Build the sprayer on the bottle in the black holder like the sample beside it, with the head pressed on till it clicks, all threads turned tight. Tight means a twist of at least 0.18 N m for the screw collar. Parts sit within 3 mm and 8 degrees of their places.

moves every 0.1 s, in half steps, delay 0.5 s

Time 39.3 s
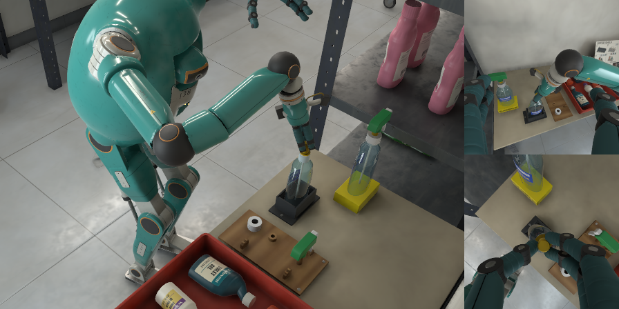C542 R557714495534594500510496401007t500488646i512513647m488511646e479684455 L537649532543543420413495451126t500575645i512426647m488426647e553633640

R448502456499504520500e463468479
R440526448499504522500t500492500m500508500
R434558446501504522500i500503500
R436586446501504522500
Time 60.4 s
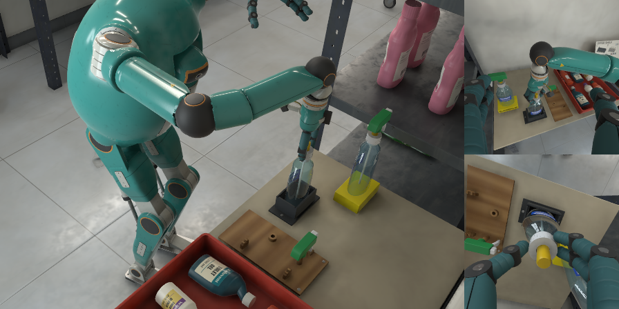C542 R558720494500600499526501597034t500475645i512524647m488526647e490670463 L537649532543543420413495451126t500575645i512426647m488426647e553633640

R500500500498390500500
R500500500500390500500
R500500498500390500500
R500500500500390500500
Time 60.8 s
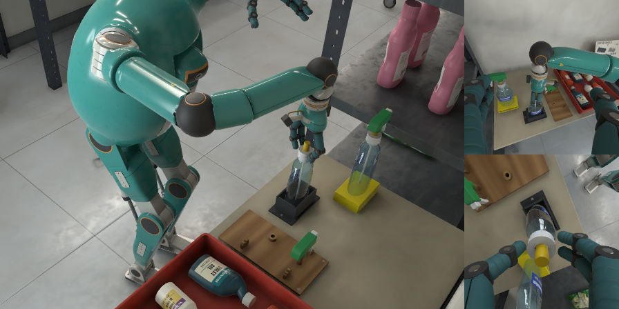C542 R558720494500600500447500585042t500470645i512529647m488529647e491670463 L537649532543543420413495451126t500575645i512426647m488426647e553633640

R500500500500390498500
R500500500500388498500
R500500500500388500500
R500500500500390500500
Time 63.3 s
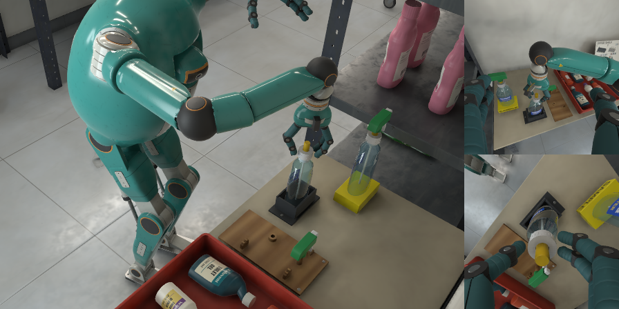C542 R558720494499600499600501509042t500470645i512529647m488529647e491673463 L537649532543543420413495451126t500575645i512426647m488426647e553633640

Rt500508497i500494498m500494498
Rt500516494i500488496m500488496
Rt500522491i500483494m500483494
hold
R500500500500514500500t500521492i500483494m500483494
R500500500500538500500e498492500
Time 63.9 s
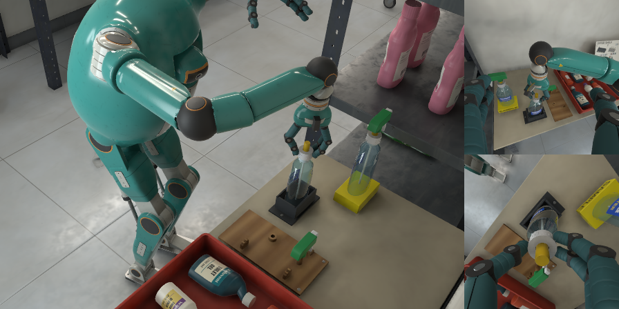C542 R558720494499600499600501509031t500475646i512523647m488523647e491673463 L537649532543543420413495451126t500575645i512426647m488426647e553633640

R500500500500566500500
R500500500500592500500
R500502500500606500500
R500500500500610500500
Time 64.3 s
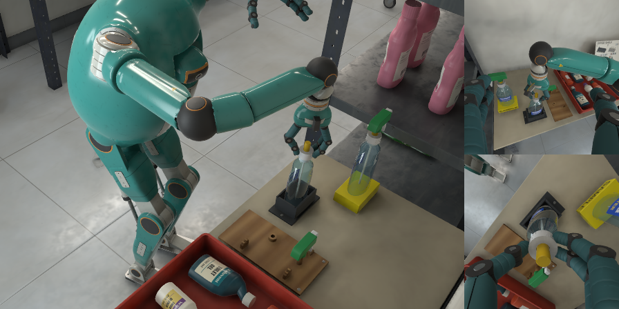C542 R558720494499600499600501508028t500477645i512522646m488522646e491673463 L537649532543543420413495451126t500575645i512426647m488426647e553633640

R500500500500610500500
R500500500500610500500
R500500500500612500500
R500500500500612500500
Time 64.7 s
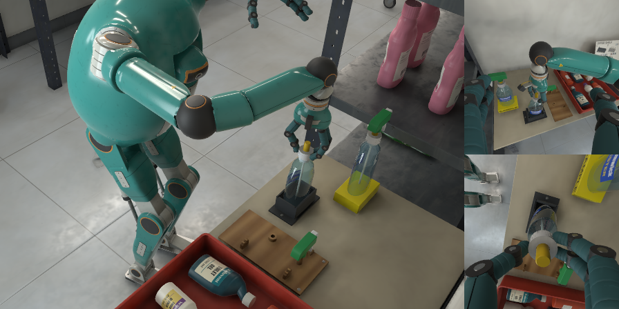C542 R558720494500600499593500464028t500477645i512522646m488522646e491672464 L537649532543543420413495451126t500575645i512426647m488426647e553633640

R500500500500610500500
R500500500502610500500
R500500500502612500500
R500500500500612500500
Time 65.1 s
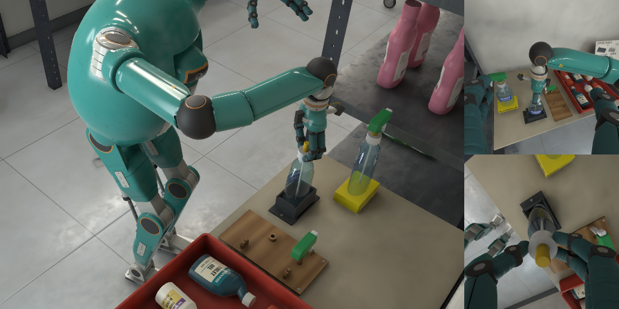C542 R558720494500600499527499404028t500477645i512522646m488522646e491672463 L537649532543543420413495451126t500575645i512426647m488426647e553633640

R500500502500612500500
R500500502500610500500
R500500500500610500500
R500500500500612500500
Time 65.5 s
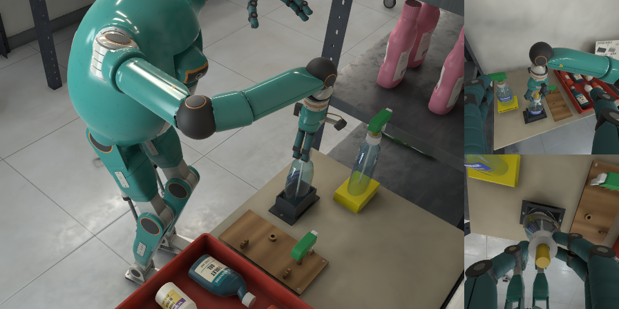C542 R558720494500600499457499410028t500477645i512522646m488522646e491672463 L537649532543543420413495451126t500575645i512426647m488426647e553633640

R500500500502612500500
R500500500502610500500
R500500500500610502500
R500500500500612502500e500490500
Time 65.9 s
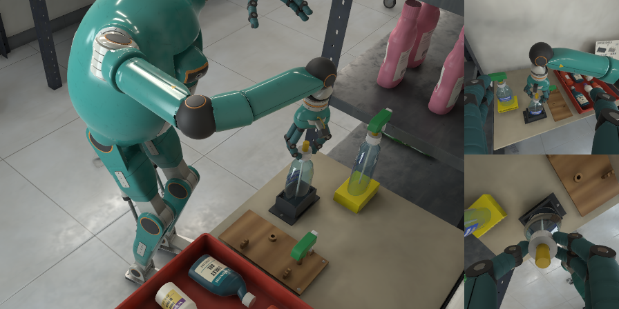C542 R558720494500600499404500471028t500477645i512522646m488522646e491672463 L537649532543543420413495451126t500575645i512426647m488426647e553633640

R500500500500612500500
R500500500500610500500
R500500500500610500500
R500500500500610500500
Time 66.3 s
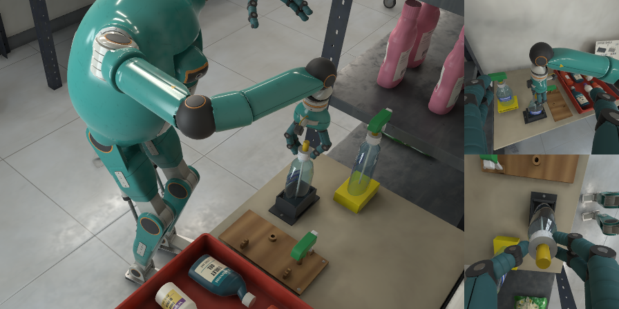C542 R558720494500600499420500560028t500477645i512522646m488522646e491671463 L537649532543543420413495451126t500575645i512426647m488426647e553633640

R500500500500600500500
R500500500502582500500
R500500500502554500500
R500500500500524500500
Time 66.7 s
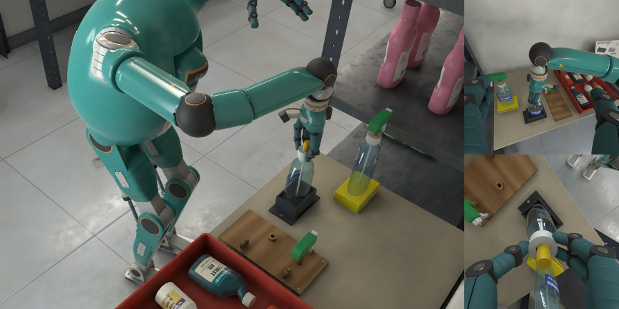C542 R558720494500600499490501599028t500477645i512522646m488522646e491670463 L537649532543543420413495451126t500575645i512426647m488426647e553633640

hold
hold
R500500500500494500500t500516494i500488496m500487496
R500500500500486500500t500505499i500496499m500495499
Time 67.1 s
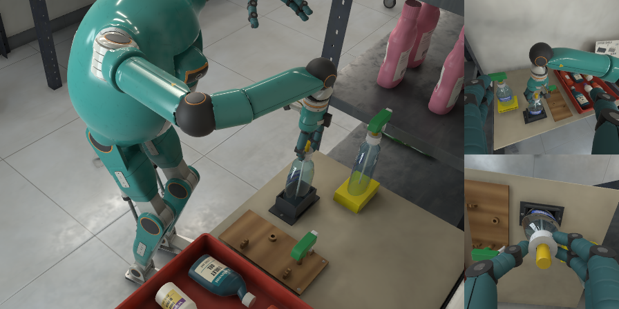C542 R558720494500600499550501587028t500477645i512522646m488522646e491670463 L537649532543543420413495451126t500575645i512426647m488426647e553633640

R500500500500472500500t500499500i500501500m500501500
R500500500500454500500t500498500i500502500m500502500
R500500500500426500500t500497500i500503500m500503500
R500500500500402500500t500497500i500504500m500504500
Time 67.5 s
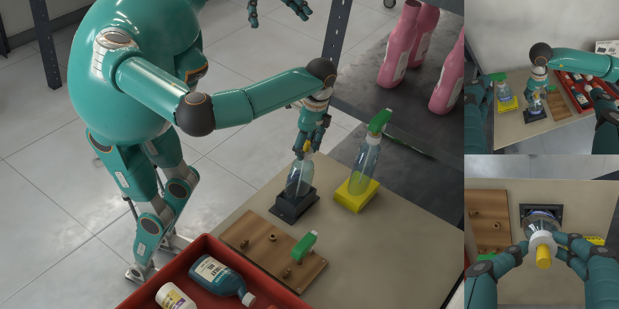C542 R558720494500600499559501581028t500477645i512522646m488522646e491670463 L537649532543543420413495451126t500575645i512426647m488426647e553633640

R500500500500392500500t500495500i500504500m500505500
R500500500500390500500
R500500500500390500500t500498500i500502500m500502500
R500500500500390500500
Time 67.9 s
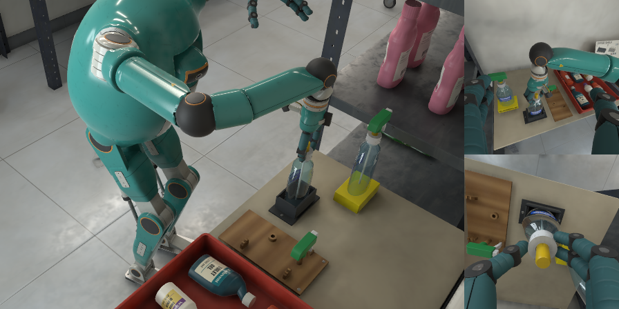C542 R558720494500600499534501594032t500475645i512524646m488524647e491670463 L537649532543543420413495451126t500575645i512426647m488426647e553633640

R500500500500390498500
R500500500500388498500
R500500498498388500500
R500500500498390500500
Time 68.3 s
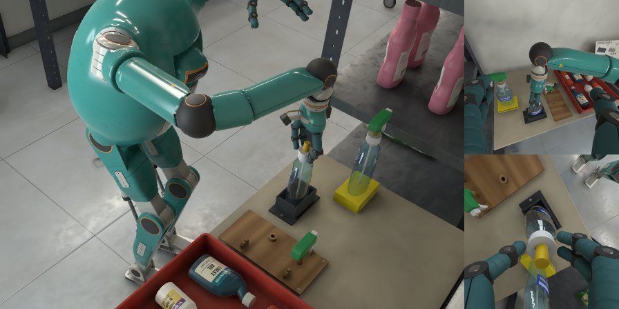C542 R558720494500600499466500594041t500470645i512528647m488528647e491671463 L537649532543543420413495451126t500575645i512426647m488426647e553633640

R500500500500390500500
R500502500500388500500
R500500500500388500500
R500500500500390500500
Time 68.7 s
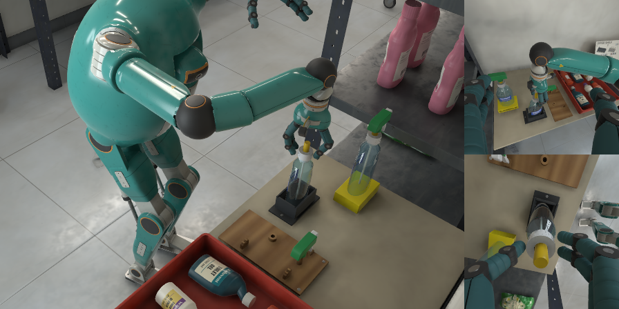C542 R558720494500600500408500538042t500470645i512529647m488529647e491671463 L537649532543543420413495451126t500575645i512426647m488426647e553633640

R500500500500390498500
R500500500500390498500
R500498500500390500500
R500500500500390500500
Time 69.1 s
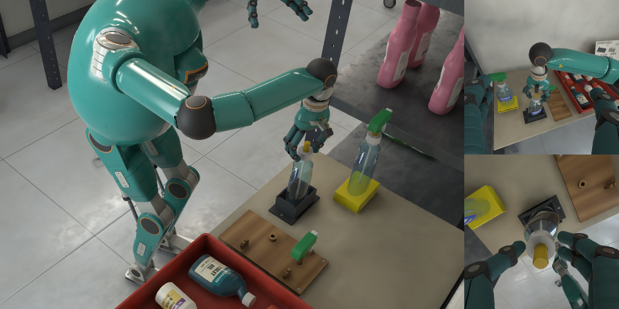C542 R558720494499600499414499448042t500470645i512529647m488529647e491672463 L537649532543543420413495451126t500575645i512426647m488426647e553633640

R500500500500388500500
R500500500500388500500
R500500500500390500500e498494500
R500500500500390500500
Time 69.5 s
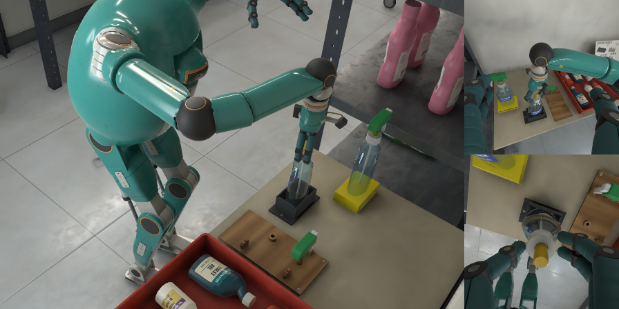C542 R558720494500600499480499402042t500470645i512529647m488529647e491672463 L537649532543543420413495451126t500575645i512426647m488426647e553633640

R500500500500390500500
R500502500500392500500
R500500500500408498500
R500498500500430498500
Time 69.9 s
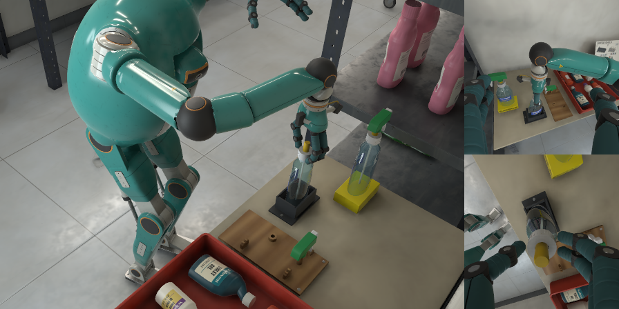C542 R558720494500600499550500413042t500470645i512529647m488529647e491673463 L537649532543543420413495451126t500575645i512426647m488426647e553633640

R500500500500462500500
hold
hold
hold
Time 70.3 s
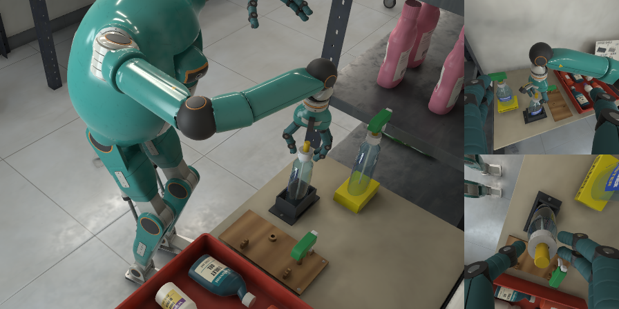C542 R558720494500600499599500485042t500470645i512529647m488529647e491672463 L537649532543543420413495451126t500575645i512426647m488426647e553633640

Rt500505500i500495500m500495500
hold
Rt500505500i500495500m500495500
Rt500505500i500495500m500495500
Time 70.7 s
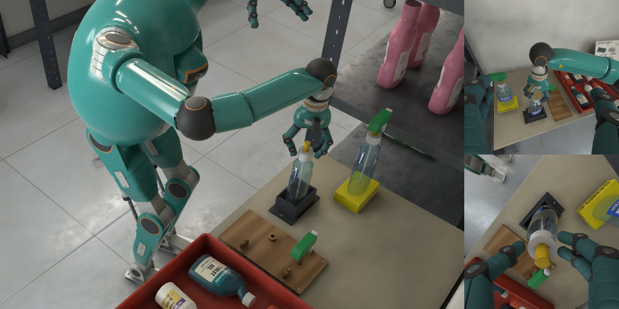C542 R558720494500600500600500510042t500470645i512529647m488529647e491672463 L537649532543543420413495451126t500575645i512426647m488426647e553633640

Rt500505500i500495500m500495500
Rt500499500i500499500m500498500
Rt500508497i500494498m500494498
Rt500516494i500488496m500488496
Rt500523491i500484494m500484494
hold
R500500500500514500500i500484495m500484495
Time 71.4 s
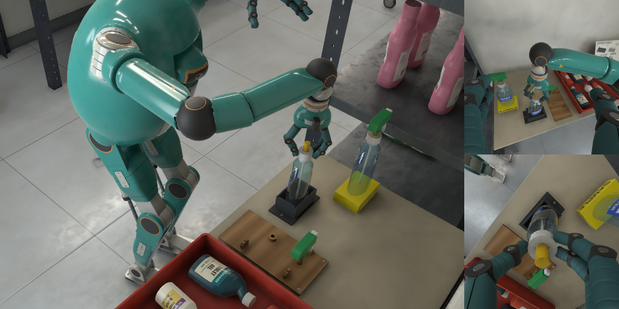C542 R558720494500600499600500509031t500475646i512523647m488523647e491672463 L537649532543543420413495451126t500575645i512426647m488426647e553633640

R500500500500538500500
R498500500500566500500
R498500500500590500500
R500500500500604500500
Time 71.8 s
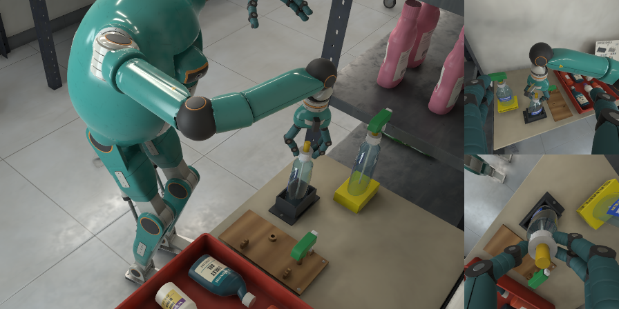C542 R558720494500600499600500509028t500477645i512522646m488522646e491672463 L537649532543543420413495451126t500575645i512426647m488426647e553633640

R500500500500608500500
R500500500500610500500
R500500500500610502500
R500500500502610502500
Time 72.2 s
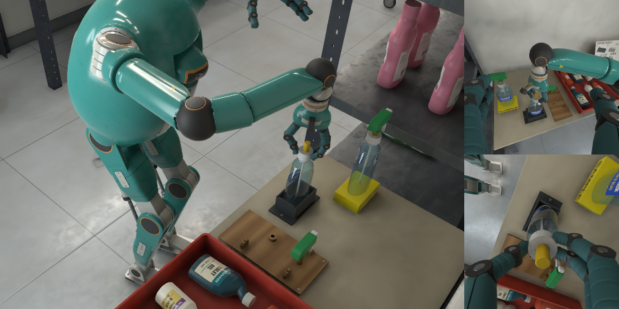C542 R558720494500600499596500473028t500477645i512522646m488522646e491672463 L537649532543543420413495451126t500575645i512426647m488426647e553633640

R500500502502610500500
R500500502500610500500
R500500502500610500500
R500500502500608500500
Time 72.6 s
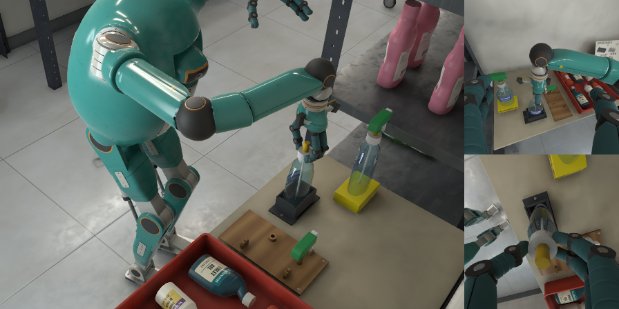C542 R558721494500600499547499412028t500477645i512522646m488522646e491672463 L537649532543543420413495451126t500575645i512426647m488426647e553633640

R500500500500608500500
R500500500500610500500
R500500500502610500500
R500500502502610500500e498492500
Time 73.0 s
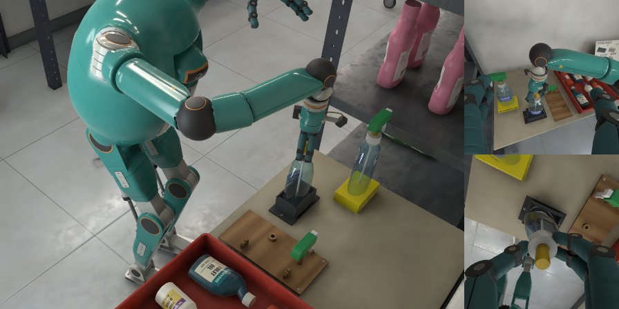C542 R558721494500600499468499405028t500477645i512522646m488522646e491672463 L537649532543543420413495451126t500575645i512426647m488426647e553633640

R502500500500610500500
R502500500500596500500
R500502500500574500500
R500500500500558500500
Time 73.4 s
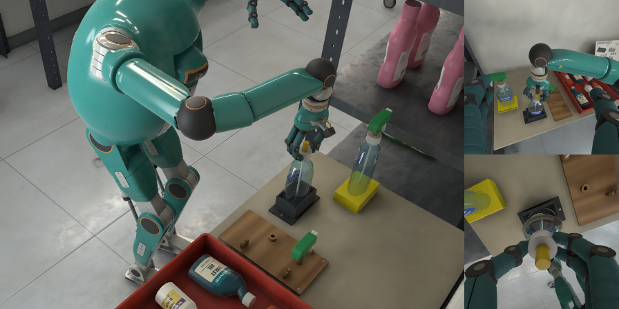C542 R558721494500600499409499458028t500477645i512522646m488522646e491672463 L537649532543543420413495451126t500575645i512426647m488426647e553633640

R500500500500552500500
R500500500500552500500
R500500500500552500500
R500500500500550500500
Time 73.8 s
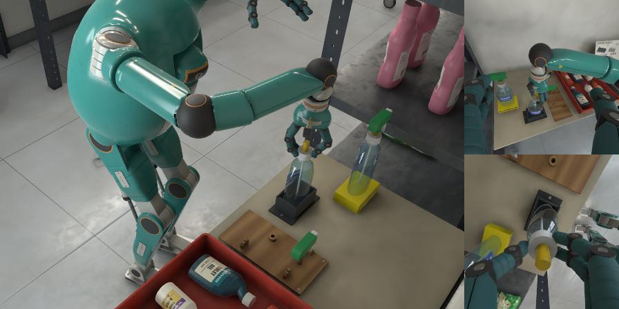C542 R558721495500600499405500531028t500477645i512522646m488522646e491671464 L537649532543543420413495451126t500575645i512426647m488426647e553633640

R500500500500550500500
R500500500500552500500
R500500500500552500500
R500500500500552500500
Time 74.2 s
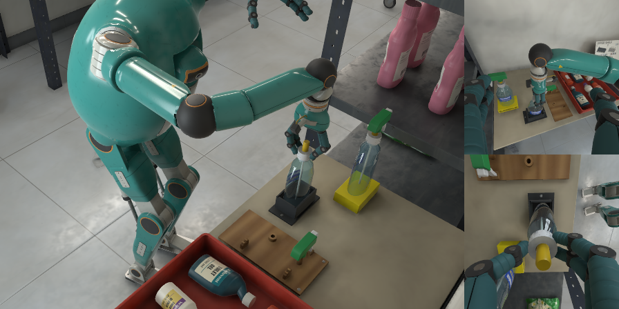C542 R558721495500600499424500565028t500477645i512522646m488522646e491671464 L537649532543543420413495451126t500575645i512426647m488426647e553633640

R500500500500552500500
R500498500500552500500
R500498500500552500500
R500500500500498500500
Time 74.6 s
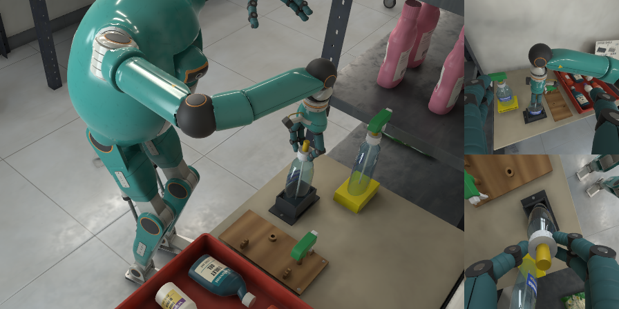C542 R558721495500600499454501589028t500477645i512522646m488522646e491671464 L537649532543543420413495451126t500575645i512426647m488426647e553633640

Rm500483494
hold
hold
hold
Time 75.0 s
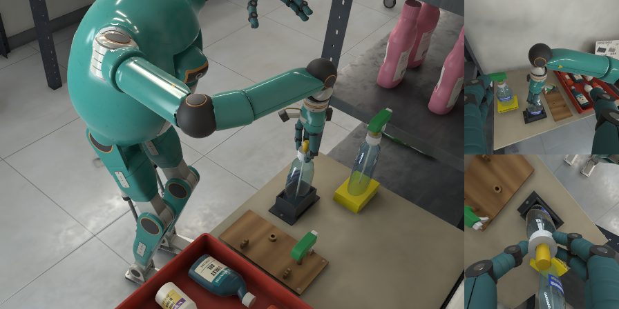C542 R558721495500600499491501600028t500477645i512521646m488522647e491671464 L537649532543543420413495451126t500575645i512426647m488426647e553633640

Rt500519493i500486495m500485495
Rt500509497i500493498m500493498
Rt500499500i500501500m500501500
Rt500498500i500502500m500502500
Rt500497500i500503500m500503500
Rt500497500i500504500m500504500
Rt500497500
hold
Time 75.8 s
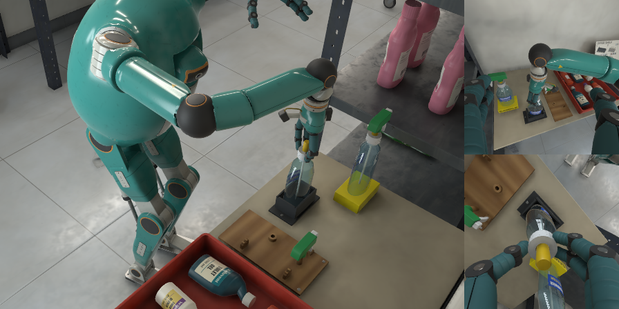C542 R558721495500600499485501599031t500475645i512523646m488523647e491671464 L537649532543543420413495451126t500575645i512426647m488426647e553633640

hold
R500492500
R500480498i500501500m500501500
R500460490502496500500
R497446480506492500500
R495442460514482497500
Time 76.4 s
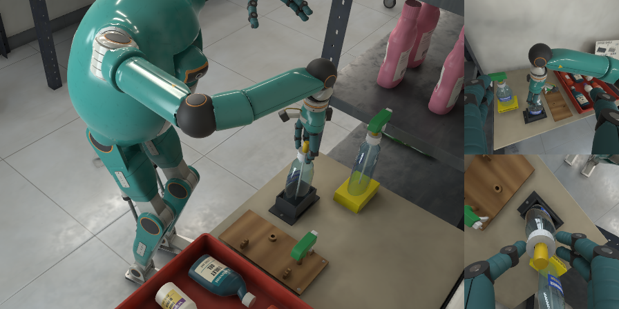C542 R558721495500600499485501599038t500472645i512527647m488527647e491671464 L537649532543543420413495451126t500575645i512426647m488426647e553633640

R494452438522470495500t500499500
R493470418524466491500
R491488404524466487500
R490508396519466483500
